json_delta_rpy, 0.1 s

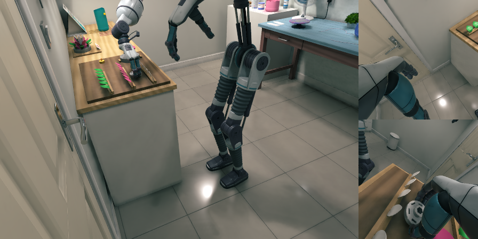R 505 -255 849, 1 1 -100, 3 100 1, 63, tips 21 13 153, 33 97 154, 9 96 154. L 419 350 1148, -30 0 -96, -96 0 30, 119, tips 22 14 152, 30 -130 154, 6 -130 154. Base. Camera 780 1089 1398, -30 -77 -56, -91 41 -7

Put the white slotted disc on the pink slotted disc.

{"right": {"position": {"x": 1.1, "y": -0.3, "z": 14.8}, "grip": 0.41}}
